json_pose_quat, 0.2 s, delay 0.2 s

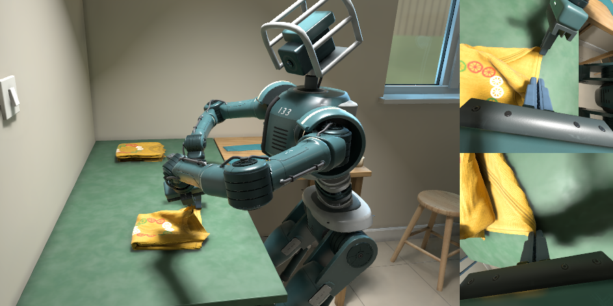R 352 -91 24, -2 40 -92, 3 -92 -40, 3. L 383 30 97, -19 -62 -76, -98 3 22, 2. Base. Camera 436 1079 616, -15 -93 -33, -99 15 3
{"right": {"position": [0.352, -0.091, 0.024], "rotation": [0.202, -0.979, -0.017, 0.007], "gripper": 0.003}, "left": {"position": [0.383, 0.030, 0.097], "rotation": [0.306, 0.678, -0.650, 0.154], "gripper": 0.002}, "base": [0.000, 0.000, 0.000]}

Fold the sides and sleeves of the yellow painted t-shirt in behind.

{"left": {"position": [0.385, 0.033, 0.098], "rotation": [0.308, 0.678, -0.650, 0.153], "gripper": 0.003}}
